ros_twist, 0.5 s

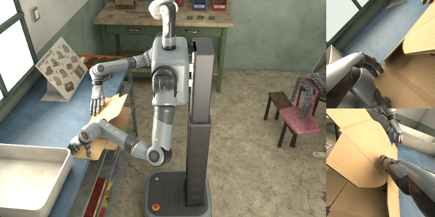R 447 -171 874, -30 8 -95, 25 97 0, 29, tips 59 103 74, 34 145 94, 6 153 101, -22 144 97. L 504 195 858, 1 0 -100, -90 45 -1, 60, tips 14 -7 123, 27 -84 124, 6 -83 124, -16 -85 121. Base. Camera 37 1290 1981, 3 -79 -61, -100 -2 -2

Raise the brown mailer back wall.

right_twist: {linear: {x: 0.104, y: -0.010, z: 0.088}, angular: {x: 0.22, y: -0.10, z: -0.14}}
right_gripper: {position: 0.029}
right_thumb: {thumb_x: -0.002, thumb_y: -0.001, thumb_z: 0.000}
right_index: {index_x: 0.000, index_y: 0.001, index_z: -0.004}
right_middle: {middle_x: 0.000, middle_y: 0.000, middle_z: 0.000}
right_ring: {ring_x: 0.000, ring_y: 0.000, ring_z: 0.000}
left_twist: {linear: {x: 0.000, y: 0.000, z: 0.000}, angular: {x: 0.00, y: 0.00, z: 0.00}}
left_gripper: {position: 0.056}
left_thumb: {thumb_x: 0.000, thumb_y: 0.003, thumb_z: 0.001}
left_index: {index_x: 0.000, index_y: -0.004, index_z: 0.002}
left_middle: {middle_x: 0.000, middle_y: 0.000, middle_z: 0.002}
left_ring: {ring_x: 0.000, ring_y: 0.000, ring_z: 0.000}
cmd_vel: {linear: {x: 0.000, y: 0.000}, angular: {z: 0.000}}
